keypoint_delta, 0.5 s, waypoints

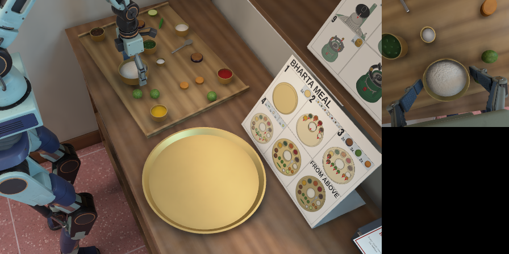R -215 1117 1136, -1 100 1, 49 1 -87, 130. Base. Camera 1151, -1 79 62, 100 1 0

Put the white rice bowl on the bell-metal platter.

R500502500515500473485500527 B500500500
